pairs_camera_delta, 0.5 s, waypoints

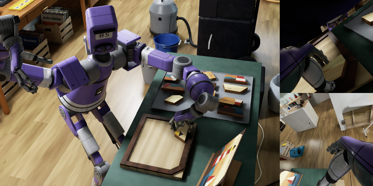R -338 -64 1207, 84 48 26, -31 81 -49, 96, tips 15 -12 123, 21 106 124, 4 106 125, -13 107 122. L 196 169 1630, 2 81 59, 95 17 -26, 49, tips 15 -15 125, 24 -78 125, 7 -78 126, -10 -44 56. Base. Camera 1151, -4 -80 -59

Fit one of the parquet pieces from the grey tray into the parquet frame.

L: position x=+3 y=+1 z=+0 rotation rx=+0.0 ry=+0.1 rz=+0.0 grip=+4 thumb thumb_x=+0 thumb_y=+2 thumb_z=+0 index index_x=+0 index_y=-2 index_z=+0 middle middle_x=+0 middle_y=-2 middle_z=+0 ring ring_x=+0 ring_y=+0 ring_z=+0 | base forward=+0 left=+0 turn_left=+0.0
